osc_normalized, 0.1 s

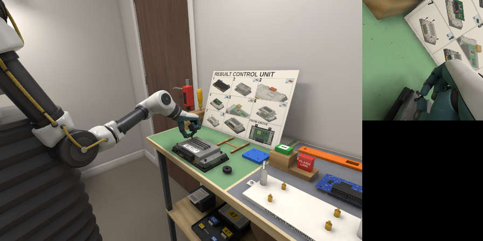R 519 -326 39, 5 -26 -97, 97 -21 11, 0, tips 17 35 106, 19 55 107, 6 43 68, -10 41 61, -22 40 55. Base. Camera -78 -693 356, 78 54 -32, 55 -83 -9

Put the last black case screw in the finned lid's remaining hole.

[-0.003, -0.001, -0.004, 0.000, 0.000, 0.000, 1.00, 0.000, 0.000, 0.000, 0.000, 0.000, 0.000, 0.000, 0.000, 0.000, 0.000, 0.000, 0.000, 0.000, 0.000, 0.000, 0.000, 0.000, 0.000]
